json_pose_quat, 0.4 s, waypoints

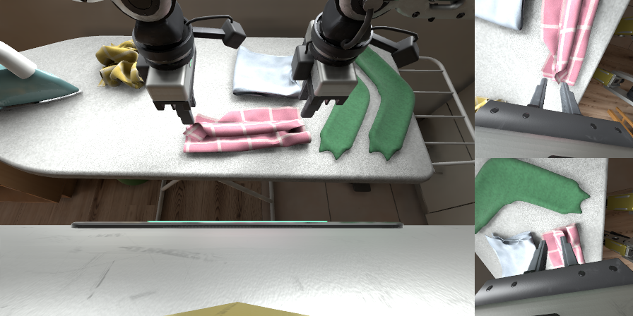R 357 -125 943, 5 0 -100, -100 0 -5, 27. L 341 87 945, 0 0 -100, -100 0 0, 27. Base. Head 0 66. Camera 100 0 1275, 41 0 -91, 0 -100 0
{"right": {"position": [0.357, -0.125, 0.943], "rotation": [0.017, -0.708, 0.705, -0.017], "gripper": 0.027}, "left": {"position": [0.341, 0.087, 0.945], "rotation": [0.002, 0.708, -0.707, 0.000], "gripper": 0.027}, "base": [0.000, 0.000, 0.000], "head": [0.000, 1.150]}

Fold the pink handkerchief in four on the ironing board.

{"right": {"position": [0.337, -0.125, 0.922], "rotation": [0.106, -0.699, 0.699, -0.105]}, "left": {"position": [0.332, 0.085, 0.924], "rotation": [-0.001, 0.708, -0.706, 0.003], "gripper": 0.030}}
